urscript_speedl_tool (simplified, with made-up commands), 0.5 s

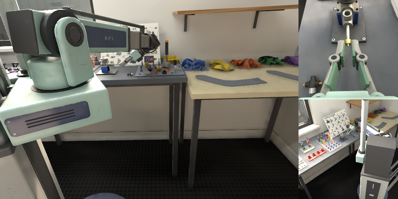R -179 258 1050, -85 53 3, 3 0 100, 10. Base. Camera 1161, -2 44 90, 100 5 0

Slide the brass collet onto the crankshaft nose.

speedl(in_tool([0.013, 0.001, 0.020, 0.00, 0.00, 0.00]), a=5)
rq_move(254)
set_base([0.000, 0.000, 0.000])
